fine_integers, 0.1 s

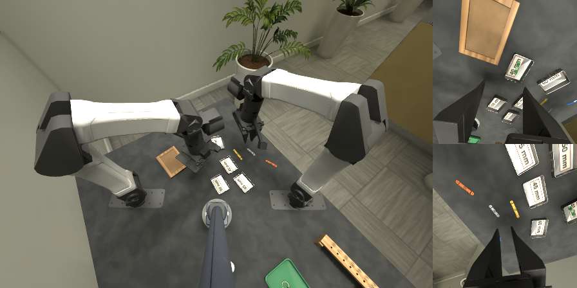R 261 -120 102, 5 3 -100, -34 94 1, 24. L 203 92 75, -6 -9 -99, 77 -64 1, 75. Camera -91 1 631, 53 1 -85, 1 -100 0
26076,-11965,10166,-5287,30386,275,2401,20257,9219,7531,27888,13051,-1501,7488

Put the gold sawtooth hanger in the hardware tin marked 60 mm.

27636,-8585,6179,-7854,28753,795,2401,17976,10945,9523,27927,13655,-977,7447
